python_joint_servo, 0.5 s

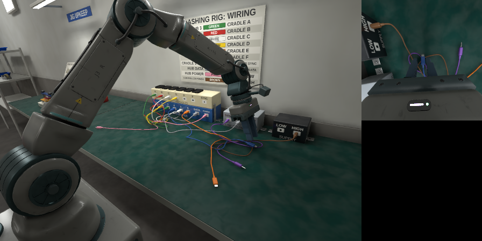R joints -2 41 -24 87 -5 51 83, 610 -209 49, -3 -33 -94, -99 11 0, 23. Torso joints 462. Base. Camera 22 -413 382, 68 61 -40, 64 -77 -9
arm.servo_j([-0.031, 0.716, -0.410, 1.517, -0.084, 0.893, 1.452])
arm.gripper.move(0.023)
torso.move(0.462)
base.move(0.000, 0.000, 0.000)

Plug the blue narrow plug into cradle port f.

arm.servo_j([0.021, 0.725, -0.372, 1.518, -0.014, 0.892, 1.438])
